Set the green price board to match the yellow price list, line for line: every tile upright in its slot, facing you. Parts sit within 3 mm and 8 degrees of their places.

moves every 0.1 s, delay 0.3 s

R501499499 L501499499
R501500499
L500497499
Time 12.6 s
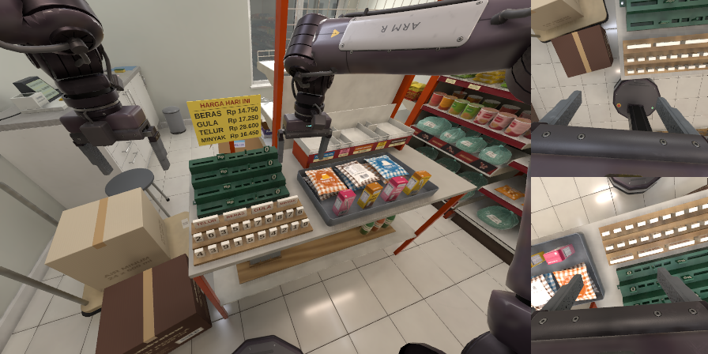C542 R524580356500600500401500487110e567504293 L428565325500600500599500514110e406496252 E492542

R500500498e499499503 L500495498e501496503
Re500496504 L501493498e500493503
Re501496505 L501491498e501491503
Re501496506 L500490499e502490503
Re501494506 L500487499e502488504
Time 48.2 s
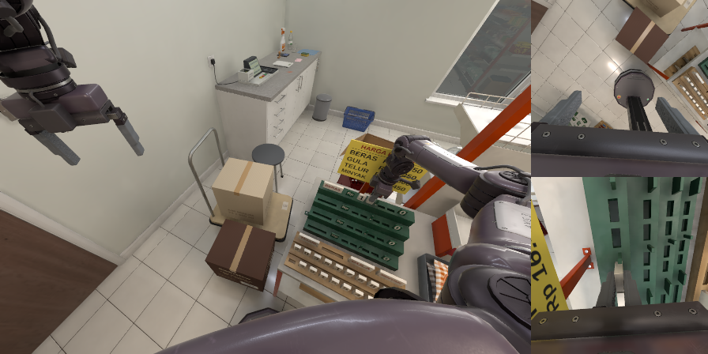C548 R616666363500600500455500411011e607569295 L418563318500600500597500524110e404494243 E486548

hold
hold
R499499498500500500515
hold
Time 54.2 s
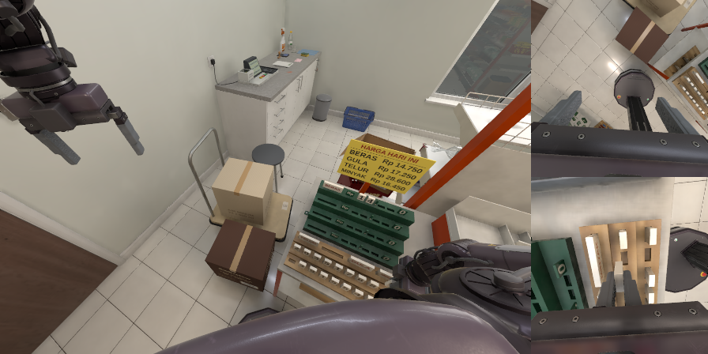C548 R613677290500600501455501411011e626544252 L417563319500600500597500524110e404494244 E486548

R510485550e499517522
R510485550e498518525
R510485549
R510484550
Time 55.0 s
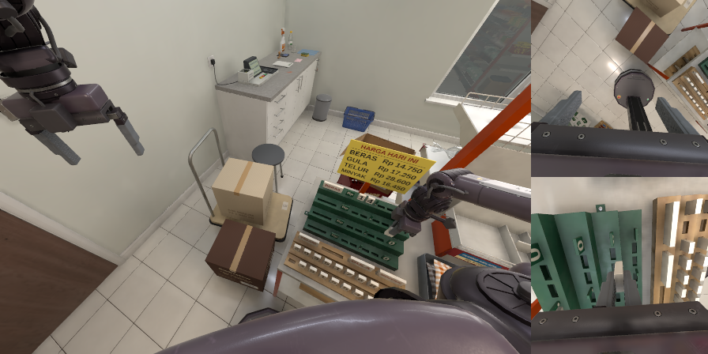C548 R622664332499600500455500411011e623557269 L417563319500600500597500524110e404494243 E486548

R508498537
R505503525
R502506511
R501506502
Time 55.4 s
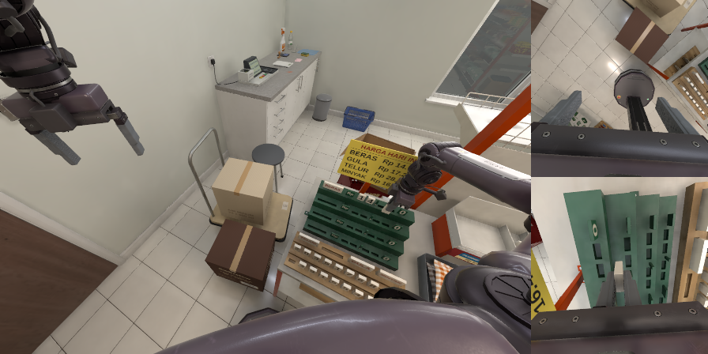C548 R626660352500600500455500411011e615565286 L417563318500600500597500524110e403494243 E486548

hold
hold
hold
hold
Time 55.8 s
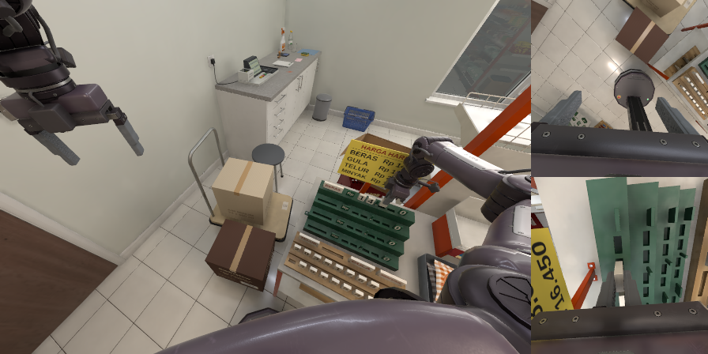C548 R627663358500600500455500411011e612567290 L418563318500600500597500524110e403494243 E486548

hold
hold
R499498497
R499498497
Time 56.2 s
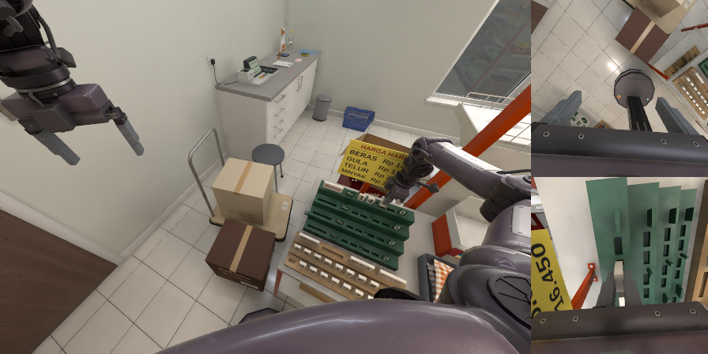C548 R627663358500600500455500411011e611567290 L417563318500600500597500524110e403494243 E486548

hold
hold
hold
hold
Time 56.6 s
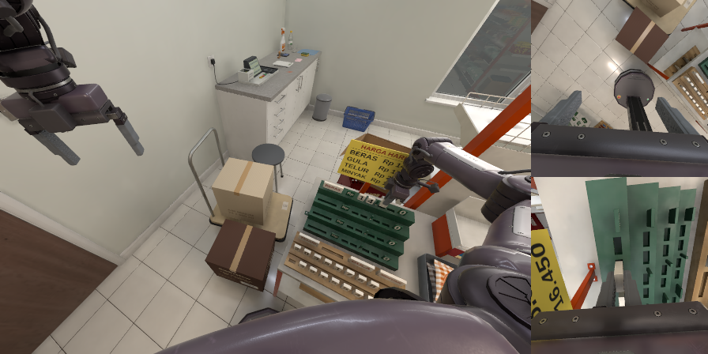C548 R627663358500600500455500411011e612567290 L418563318500600500597500524110e403494243 E486548

R498500498
R498502498
R499504498
R499505498
R499505499
R499505498
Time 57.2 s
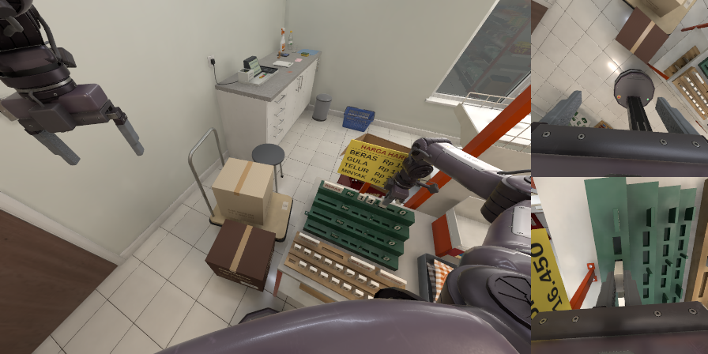C548 R627664358500600500455500411011e611567290 L418563318500600500597500524110e403494243 E486548

R499504498
R499504498
R499503498
hold
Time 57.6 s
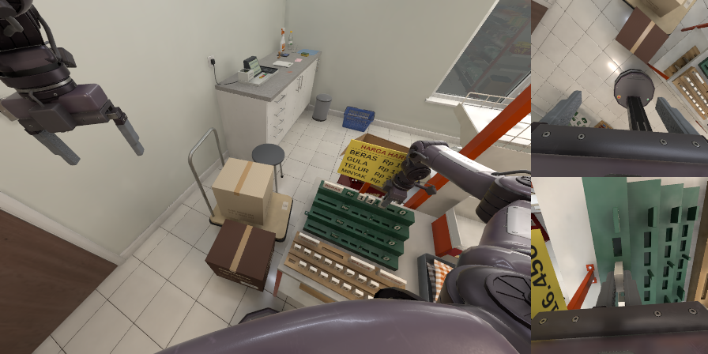C548 R627667358500600500455500411011e611568291 L418563318500600500597500524110e403494243 E486548

hold
R499499499500500500515
hold
hold
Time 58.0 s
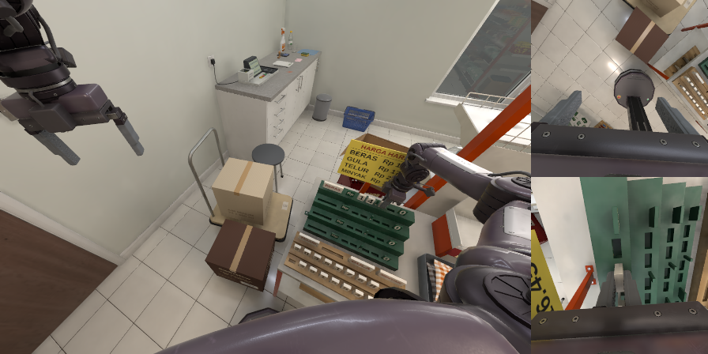C548 R627668358500600500455500411011e610569291 L418563318500600500597500524110e403494243 E486548

R499499498
hold
hold
R499498498
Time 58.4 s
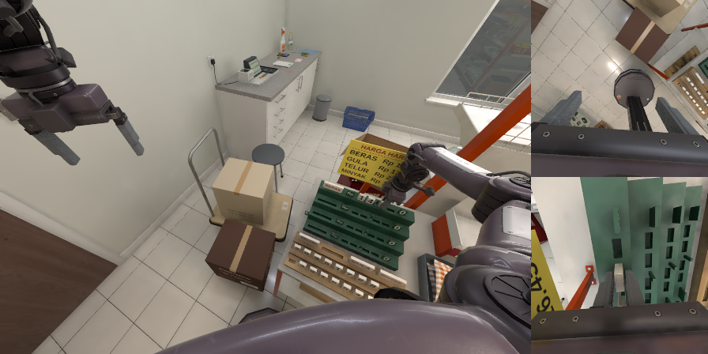C548 R627668358500600500455500411026e610569291 L418563318500600500597500524110e404494243 E486548

R499491498
R498482498
R495469496
R491460491
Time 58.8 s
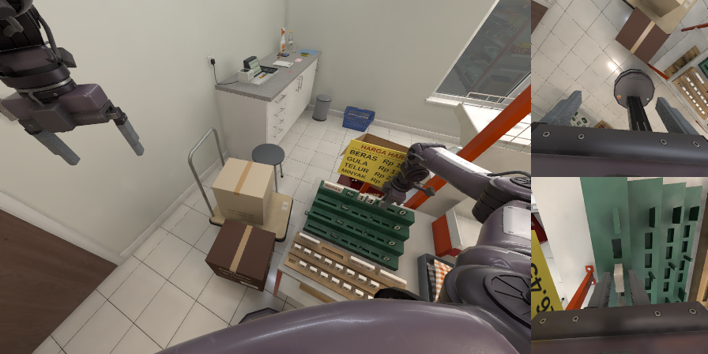C548 R627667358500600500455500411026e611568291 L418563318500600500597500524110e403494243 E486548

R479469482
R466487473
R461503468
R460512468
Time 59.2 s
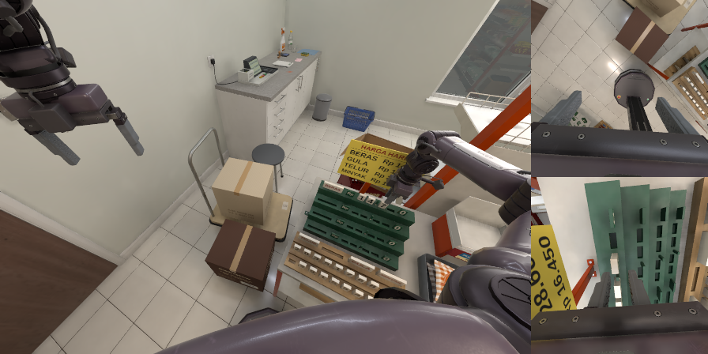C548 R622654354500600500455501411026e617562283 L417563318500600500597500524110e403494243 E486548

R461517470
R462519470
R461519470
R461518469
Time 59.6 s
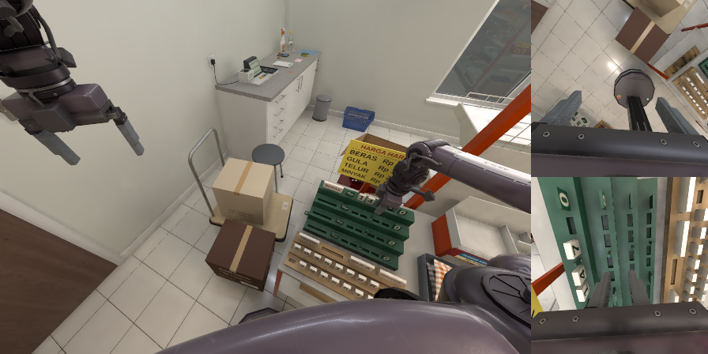C548 R606658341501600500455501411026e621559275 L418563319500600500597500524110e404494243 E486548

R462518469
R462519470
R462519470
R462518470
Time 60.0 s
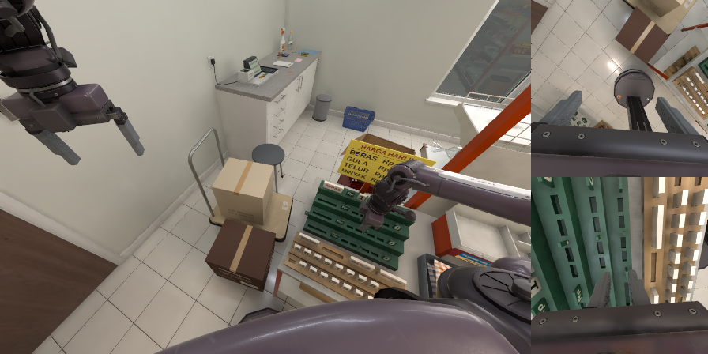C548 R589667328501600500455500411026e622559273 L418563318500600500597500524110e404494243 E486548

R463520470e493512513
R463523471
R468528477
R475536480
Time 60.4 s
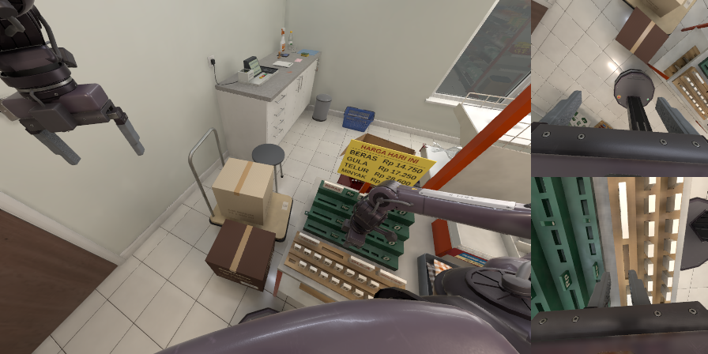C548 R573676315501600500455500411026e620564276 L418563319500600500597500524110e404494243 E486548

R486537487
R495533495
R499524499
R500514499
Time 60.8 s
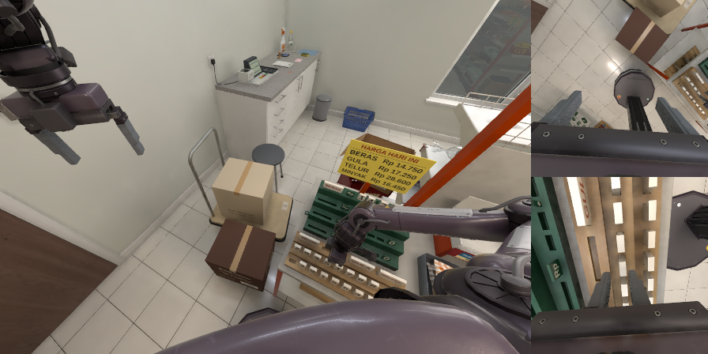C548 R562690307500600500455500411026e615573283 L418563319500600500597500524110e404494243 E486548

R500506499
hold
hold
hold
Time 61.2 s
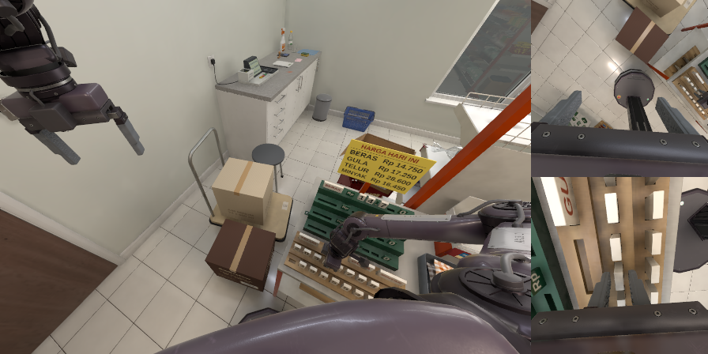C548 R562698307500600500455500411026e613577284 L418563318500600500597500524110e404494243 E486548

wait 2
R500500499
hold
R500500499
hold
R500499499
R500499499500500500474
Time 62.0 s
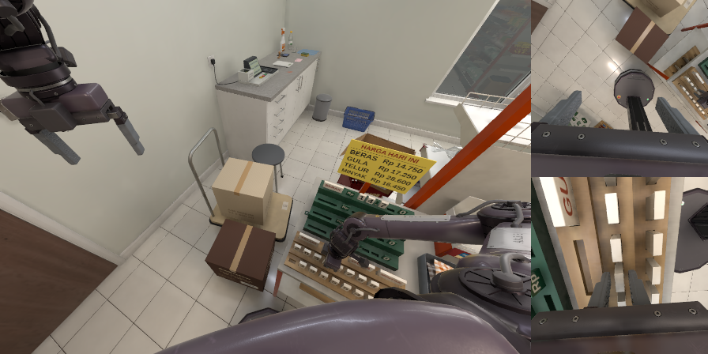C548 R562698307500600500455500411026e613577284 L418563319500600500597500524110e404494243 E486548

hold
hold
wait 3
R499499499
R499492499
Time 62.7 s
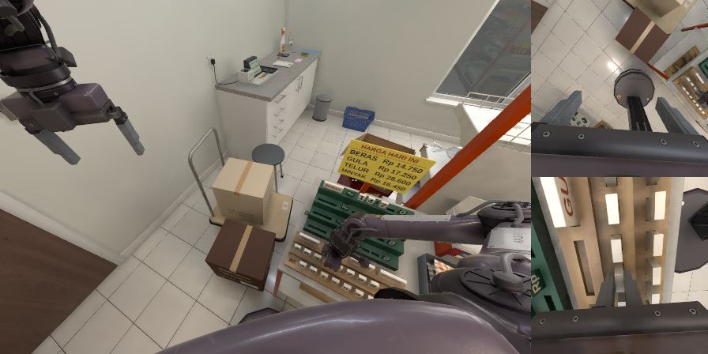C548 R562698307500600500455500411011e613577284 L418563319500600500597500524110e404494243 E486548

R500482499
R501469499
R501457500
R509453505
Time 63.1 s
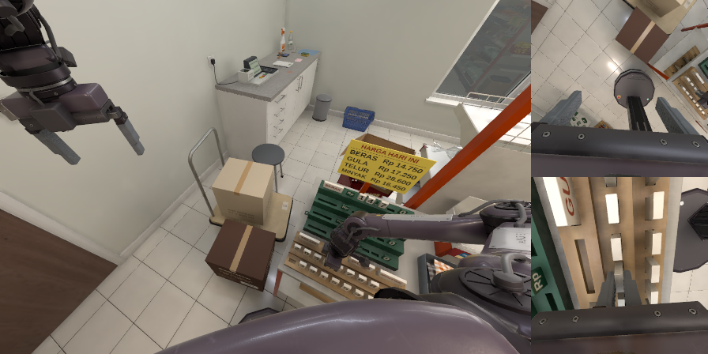C548 R562695307500600500455500411011e614575283 L418563319500600500597500524110e404494243 E486548

R519456511
R528463516
R533470520
R537476523
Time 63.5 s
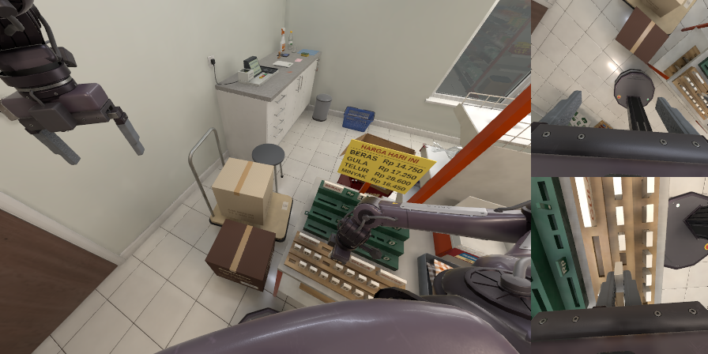C548 R567676310500600500455500411011e620565277 L418563319500600500597500524110e404494243 E486548

R539480524
R540481524
R540481525
R539482524
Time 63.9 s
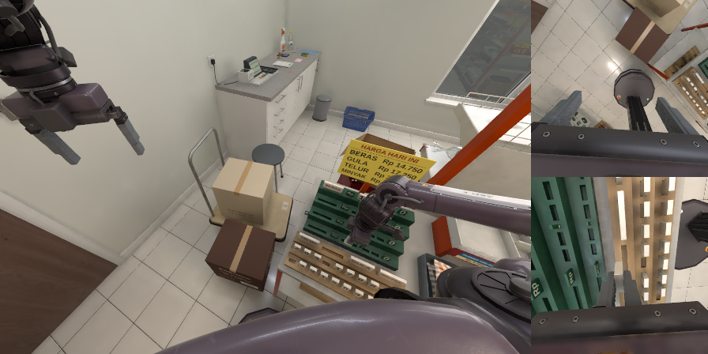C548 R585664321500600500455500411011e623557270 L418563319500600500597500524110e404494243 E486548

R540482524
R540482524
R540483524
R539483524
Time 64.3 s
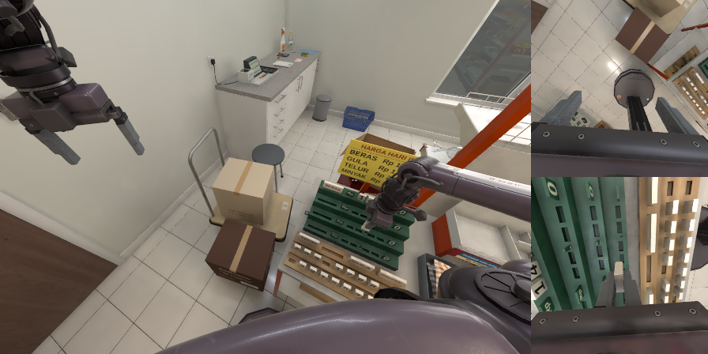C548 R600657331500600500455500411011e623555268 L418563319500600500597500524110e404494243 E486548

R539483524
R540486524
R541490525e489508526
R536504522
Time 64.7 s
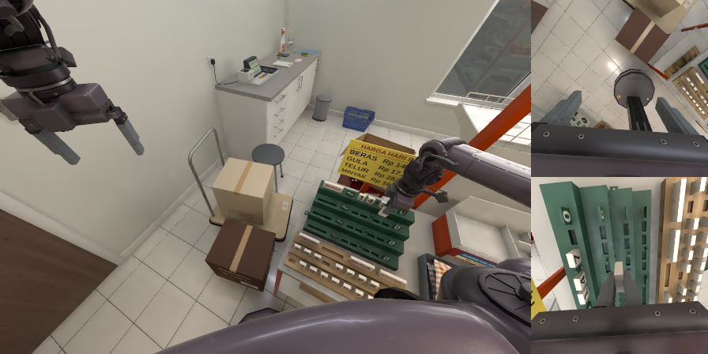C548 R618650342500600500455500411011e622557272 L418563319500600500597500524110e404494243 E486548

R530519518
R518530509
R507531503
R501524499
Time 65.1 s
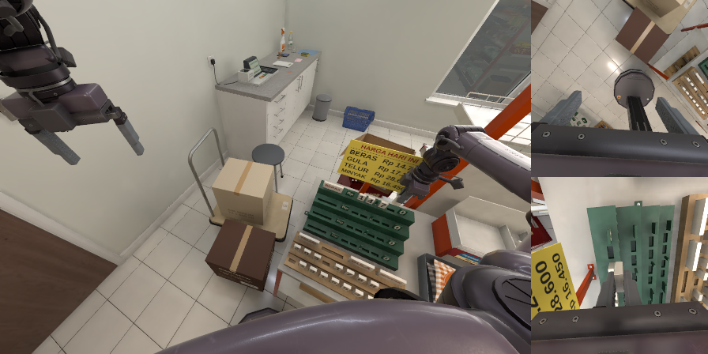C548 R634652352499600500455499411011e616562284 L417563318500600500597500524110e403494243 E486548

R499514497
R499506497
hold
hold
